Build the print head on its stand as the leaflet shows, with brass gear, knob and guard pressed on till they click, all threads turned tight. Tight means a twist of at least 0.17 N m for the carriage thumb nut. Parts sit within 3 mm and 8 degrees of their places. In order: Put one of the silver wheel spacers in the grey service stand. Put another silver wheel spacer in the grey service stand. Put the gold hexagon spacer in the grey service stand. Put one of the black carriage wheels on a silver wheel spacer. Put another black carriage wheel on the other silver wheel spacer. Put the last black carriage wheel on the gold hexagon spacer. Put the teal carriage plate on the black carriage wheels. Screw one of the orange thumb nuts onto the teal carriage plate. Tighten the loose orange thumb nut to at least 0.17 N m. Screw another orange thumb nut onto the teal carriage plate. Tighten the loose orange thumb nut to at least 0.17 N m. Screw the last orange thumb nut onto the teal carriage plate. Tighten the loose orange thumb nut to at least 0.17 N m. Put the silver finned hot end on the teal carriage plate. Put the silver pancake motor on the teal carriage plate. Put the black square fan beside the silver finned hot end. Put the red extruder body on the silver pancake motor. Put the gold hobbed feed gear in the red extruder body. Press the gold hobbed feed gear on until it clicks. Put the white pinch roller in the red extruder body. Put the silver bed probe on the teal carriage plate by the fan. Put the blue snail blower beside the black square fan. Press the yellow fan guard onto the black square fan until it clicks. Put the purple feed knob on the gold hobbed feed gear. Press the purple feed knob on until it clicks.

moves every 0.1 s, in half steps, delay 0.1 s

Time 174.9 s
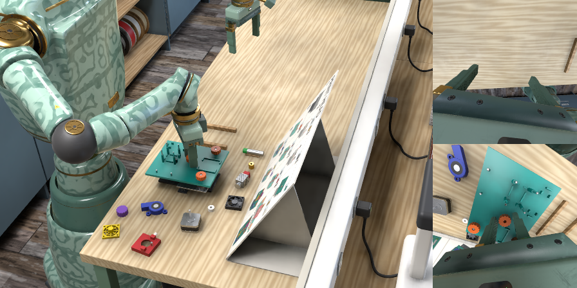C538 R467750552500600500451500587033e415694504 L506731663500600500440500420110e472671727

R498500500500394500500
R498500500500400500500
R500500500500436500500
hold
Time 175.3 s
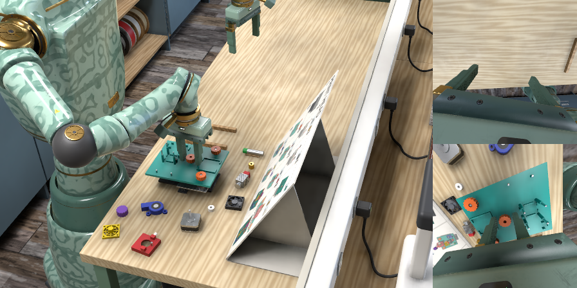C538 R467750552499600500405499531033e414697504 L506731663500600500440500420110e472671727

hold
R500498500500500500479
hold
hold
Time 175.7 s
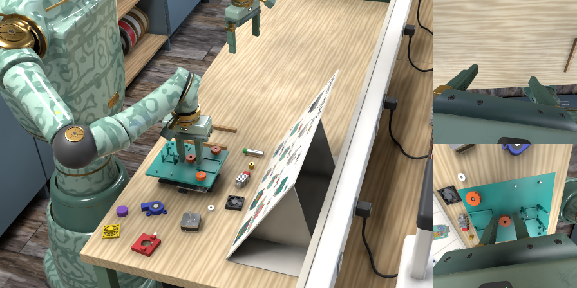C538 R467750552499600500404499527032e414697504 L506731663500600500440500420110e472671727

hold
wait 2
R500498500500546500500
R500498500500590500500
R500498500500608500500
